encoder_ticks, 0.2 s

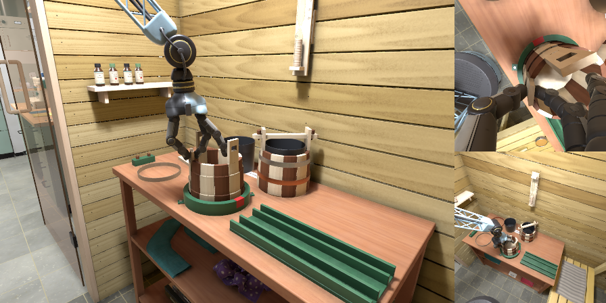R joints 12 37 -36 112 34 37 -1, 532 -409 942, 3 -6 -100, 37 -92 7, 5, tips 0 -16 175, 30 100 174, 0 13 177, -30 95 176. Torso joints 525. Camera -203 -622 1191, 94 14 -31, 14 -99 0
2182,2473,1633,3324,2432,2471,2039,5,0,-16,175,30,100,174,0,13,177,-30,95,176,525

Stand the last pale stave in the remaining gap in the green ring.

2186,2478,1638,3324,2437,2465,2036,0,0,-2,169,30,100,175,0,-6,169,-30,95,176,525
